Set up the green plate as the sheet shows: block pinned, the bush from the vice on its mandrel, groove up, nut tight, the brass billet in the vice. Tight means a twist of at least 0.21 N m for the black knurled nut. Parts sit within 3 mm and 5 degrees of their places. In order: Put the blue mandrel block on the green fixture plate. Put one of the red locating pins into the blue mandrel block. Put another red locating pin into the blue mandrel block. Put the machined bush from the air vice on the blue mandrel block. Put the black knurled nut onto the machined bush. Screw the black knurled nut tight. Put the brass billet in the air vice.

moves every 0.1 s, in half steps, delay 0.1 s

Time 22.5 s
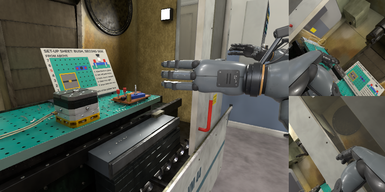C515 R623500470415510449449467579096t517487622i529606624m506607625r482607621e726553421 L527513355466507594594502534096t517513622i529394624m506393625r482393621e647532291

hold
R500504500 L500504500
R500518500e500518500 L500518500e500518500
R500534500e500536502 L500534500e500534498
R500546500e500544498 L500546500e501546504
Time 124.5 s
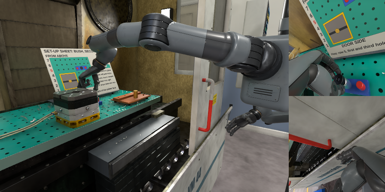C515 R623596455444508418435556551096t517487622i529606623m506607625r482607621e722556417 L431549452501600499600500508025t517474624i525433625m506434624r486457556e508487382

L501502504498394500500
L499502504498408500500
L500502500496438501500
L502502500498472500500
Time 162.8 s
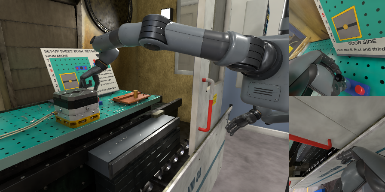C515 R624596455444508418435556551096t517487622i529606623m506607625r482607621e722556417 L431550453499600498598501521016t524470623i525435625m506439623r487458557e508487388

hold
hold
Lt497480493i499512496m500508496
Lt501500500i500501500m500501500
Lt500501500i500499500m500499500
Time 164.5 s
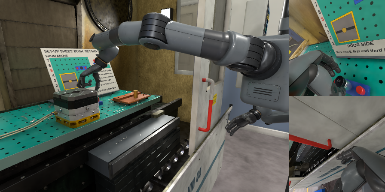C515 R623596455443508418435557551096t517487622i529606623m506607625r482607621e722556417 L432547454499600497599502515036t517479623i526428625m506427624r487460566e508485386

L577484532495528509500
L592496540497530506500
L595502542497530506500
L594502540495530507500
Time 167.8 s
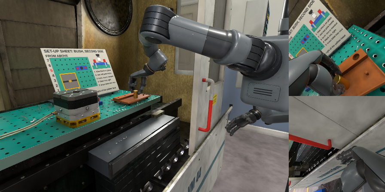C515 R624596455443508418435556551096t517487622i529606623m506607625r482607621e723556417 L486554478478598497585517450019t517473624i525437625m506437625r487460566e510482382

Lt501493498i500504498m500503498
Lt501486496i500506498m500504497r500500497
Lm500503498
L500496500r500500497
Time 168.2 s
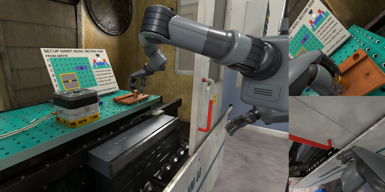C515 R623596455443508418435557551096t517487622i529606623m506607625r482607621e723556417 L486554478478598497585517450017t517472624i525438624m506439624r487460566e510482382

L500486500m500505498r500500497
L500470500r500500497e505484495
L502448500500498500500i499507498r500500497
L502426502500494500500t502487497r500500497
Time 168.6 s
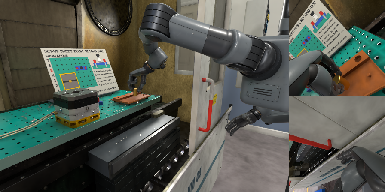C515 R623596455444508418435557551096t517487622i529606623m506607625r482607621e723556417 L486550478478598497585517450016t516471623i525438625m506439624r487460561e510480382

L502408502500492498500t502485496i499508497m500506497
L497400496500492498500t502484495m500507497r500499498
L481414478500490498500
L464436457498488498500r500499499
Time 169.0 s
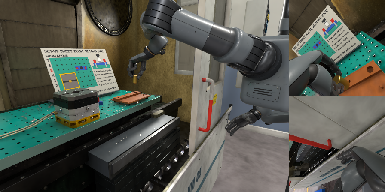C515 R624596455444508418435557551096t517487622i529606623m506607625r482607621e722556417 L486533478479598496588517455016t517471623i525438624m506439624r487459558e512476380

L447464435498490498500
L437488422500490500500r500499499
L432500418500490500500
L432500418500490498500
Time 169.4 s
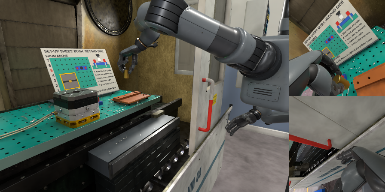C515 R623596455444508418435556551096t517487622i529606623m506607625r482607621e722556417 L474525463481598494591516463016t517471623i525438624m506439624r487458557e514477369

L435498420500490498500
L435498420498490500500
L432498418498490500500
L432498418500492500500
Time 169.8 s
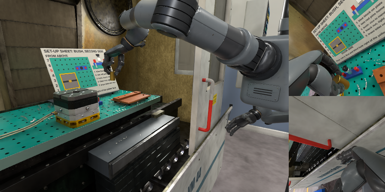C515 R623596455444508418435556551096t517487622i529606623m506607625r482607621e723556417 L459525445482598491594514469016t517471623i525438624m506439624r486458557e517480357

L432498418500492500500
L434498418500490500500
L435498420500490500500
L435498422500490500500
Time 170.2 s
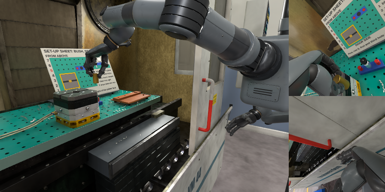C515 R623596455443508418435556551096t517487622i529606623m506607625r482607621e722556417 L446525429483598490596514475016t517471623i525438624m506439624r486458557e521481349

L440500428500492500500
L449504438500492498500
L466510458
L483516478
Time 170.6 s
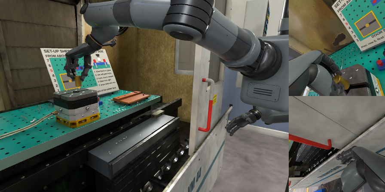C515 R623596455443508418435556551096t517487622i529606623m506607625r482607621e723556417 L432525412485598489598512482016t517471623i525438624m506439624r486458557e523482346

L495510493
hold
hold
hold
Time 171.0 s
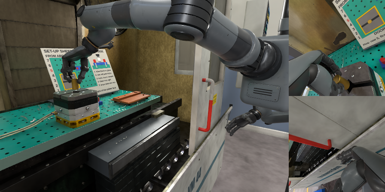C515 R623596455443508418435557551096t517487622i529606623m506607625r482607621e723556417 L431527411485598489598513482016t517471623i525438624m506439624r486458557e523482346

L502506500502500502500
L502514498506500503500
L502520498
L502520500
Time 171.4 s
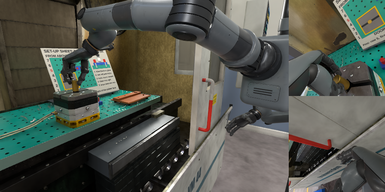C515 R623596455443508418435557551096t517487622i529606623m506607625r482607621e723556417 L431530410484598492597515482016t517471623i525438624m506439624r486458557e524482345

L502522502
L500522500
L500516500
L500508500
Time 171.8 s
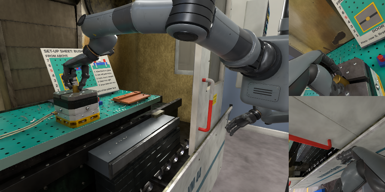C515 R623596455443508418435557551096t517487622i529606623m506607625r482607621e723556417 L431535410484598492597514482016t517471623i525438624m506439624r486458557e524482345

hold
L502500500
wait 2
L500502500t501492498i500505499m500503499
Lt500501500i500501500m500501500
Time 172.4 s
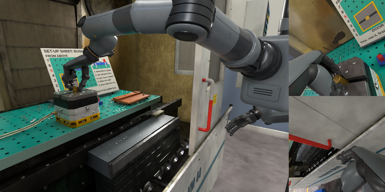C515 R624596455443508418435556551096t517487622i529606623m506607625r482607621e722556417 L431535410484598492597515482016t517471623i525438624m506439624r486458557e524482345

Li500499500m500499500
Lt500502500i500499500m500499500
Lt500502500i500498499m500498499
Lt500504500i500498499m500498499
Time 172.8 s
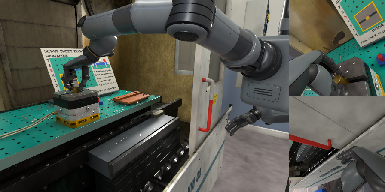C515 R624596455443508418435556551096t517487622i529606623m506607625r482607621e722556417 L431535410484598492597515482019t516472623i525436625m506437625r486458557e524482345

Lt500510501i501491500m500490500r500501504
Lt500512501i501491500m500490500r500501505
Lt501512501i500495500m500494500r500501505
Lt501511500i500499500r500501505
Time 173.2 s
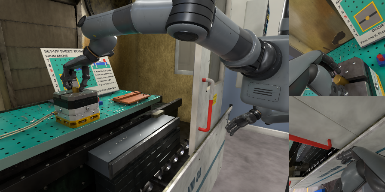C515 R624596455443508418435556551096t517487622i529606623m506607625r482607621e722556417 L431535410484598492597515482031t516476623i526428624m506428624r487459560e524482345

L500498500r500501505
L500486500
L500468500501500504500t500504501
L502452500501504508500t500496500
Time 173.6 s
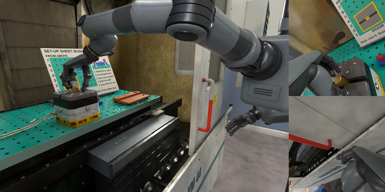C515 R623596455443508418435557551096t517487622i529606623m506607625r482607621e722556417 L431534410484598492597514482042t517486623i526427624m506427624r487460566e524482345

L507440495504508514500t500493500
L513432490505512520500
L518432485505514524500
L520438483505514522500e539510458
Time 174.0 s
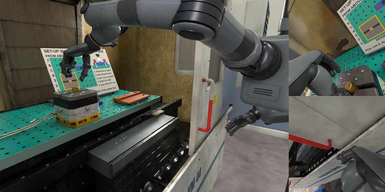C515 R623596455443508418435557551096t517487622i529606623m506607625r482607621e722556417 L432524410476597495595522479039t517482623i526427624m506427624r487460566e528482340

L518452485504510518500e532512467
L514468488504506512500e525508476
L509482493501504506500e514502488
Le503504495
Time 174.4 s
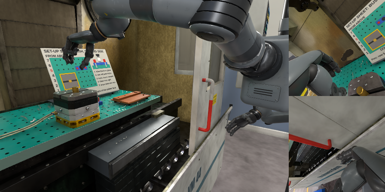C515 R624596455444508418435556551096t517487622i529606623m506607625r482607621e723556417 L436511407461592501588538471037t517480623i526427624m506427624r487460566e535484333

hold
hold
hold
hold
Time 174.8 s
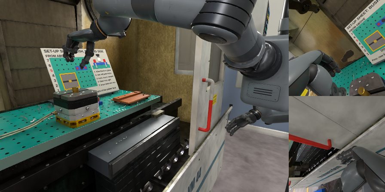C515 R623596455444508418435557551096t517487622i529606623m506607625r482607621e722556417 L436510407460592501588538470037t517480623i526427624m506427624r487460566e536484332

hold
hold
hold
hold
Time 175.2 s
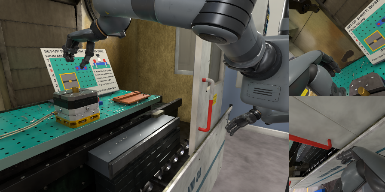C515 R624596455443508418435556551096t517487622i529606623m506607625r482607621e722556417 L436510407460592501588538470037t517480623i526427624m506427624r487460566e536484332

hold
hold
hold
hold
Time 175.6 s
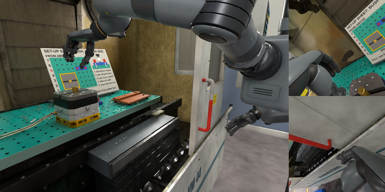C515 R623596455443508418435556551096t517487622i529606623m506607625r482607621e722556417 L436510407460592501588538470037t517480623i526427624m506427624r487460566e536484332

done
